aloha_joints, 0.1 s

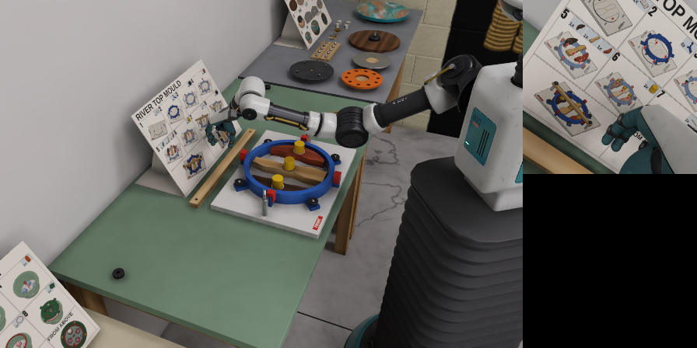R joints 43 27 65 7 -74 22, 603 -506 107, 0 1 -100, 83 -56 -1, 42, tips 15 18 124, 23 75 126, 6 75 125, -10 40 66, -21 40 59. Torso joints 371. Base. Camera 741 768 970, -16 -77 -61, -98 21 -1
[0.754, 0.464, 1.127, 0.119, -1.295, 0.390, 0.44, 0.015, 0.018, 0.124, 0.023, 0.075, 0.126, 0.006, 0.075, 0.125, -0.010, 0.040, 0.066, -0.021, 0.040, 0.059, 0.371, 0.000, 0.000, 0.000]

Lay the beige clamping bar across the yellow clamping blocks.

[0.717, 0.445, 1.060, 0.105, -1.191, 0.403, 0.44, 0.015, 0.018, 0.124, 0.023, 0.075, 0.126, 0.006, 0.075, 0.125, -0.010, 0.040, 0.066, -0.021, 0.039, 0.059, 0.371, 0.000, 0.000, 0.000]
